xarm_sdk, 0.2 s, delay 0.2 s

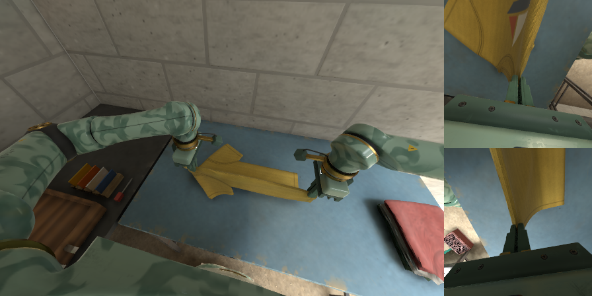R 395 -195 968, 0 1 -100, 100 -1 0, 3. L 395 187 968, 1 0 -100, -100 -1 -1, 4. Base. Camera 128 19 1410, 64 16 -76, 24 -97 0
right.set_servo_cartesian([394.7, -195.3, 968.4, -179.9, -0.4, 89.2])
right.set_gripper_position(25)
left.set_servo_cartesian([394.7, 186.7, 967.6, -179.5, 0.2, -89.6])
left.set_gripper_position(29)
base.move(0.0, 0.0, 0.0)

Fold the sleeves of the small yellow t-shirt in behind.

right.set_servo_cartesian([380.3, -196.2, 1007.4, -180.0, 0.1, 89.7])
right.set_gripper_position(13)
left.set_servo_cartesian([380.2, 186.1, 1006.6, -179.7, 0.3, -89.7])
left.set_gripper_position(8)
base.move(0.3, 0.1, 0.0)
